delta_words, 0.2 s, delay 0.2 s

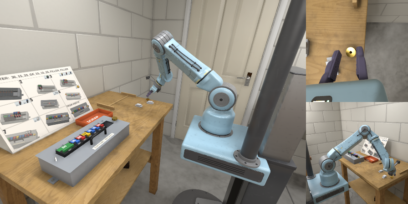R -11 377 1112, -61 79 11, 18 0 98, 34. Camera 1325, 2 37 93, 100 -6 0

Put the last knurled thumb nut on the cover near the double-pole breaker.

R left 1 down 27 near 5 tipaway 0
